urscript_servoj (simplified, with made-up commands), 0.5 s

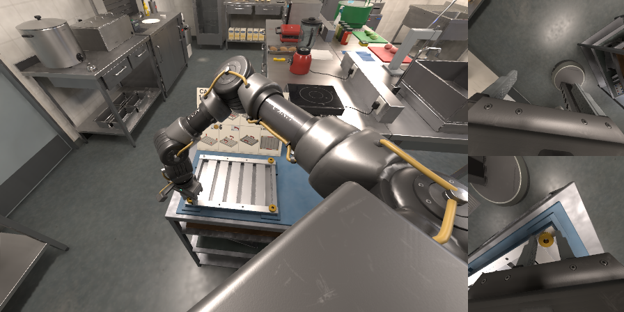R joints 92 9 -125 94 -55 -1 -123, 496 -109 65, 0 -1 -100, 88 47 0, 36. L joints -28 125 23 116 -67 23 136, 418 475 326, 0 0 -100, 0 -100 0, 110. Torso joints 905. Base. Head -35 48. Camera 115 -45 700, 55 -38 -74, -57 -82 0
right: servoj([1.6020, 0.1562, -2.1850, 1.6425, -0.9655, -0.0152, -2.1543])
right: rq_move(170)
left: servoj([-0.4883, 2.1809, 0.3941, 2.0227, -1.1683, 0.3977, 2.3690])
left: rq_move(0)
set_torso([0.905])
set_base([0.000, 0.000, 0.0000])
set_head([-0.6113, 0.8374])

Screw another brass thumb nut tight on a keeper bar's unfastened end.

right: servoj([1.6234, 0.1427, -2.2273, 1.6459, -0.9212, 0.0045, -2.6811])
right: rq_move(254)
left: servoj([-0.4879, 2.1834, 0.3920, 2.0219, -1.1658, 0.3989, 2.3693])
set_base([0.000, 0.000, -0.0004])
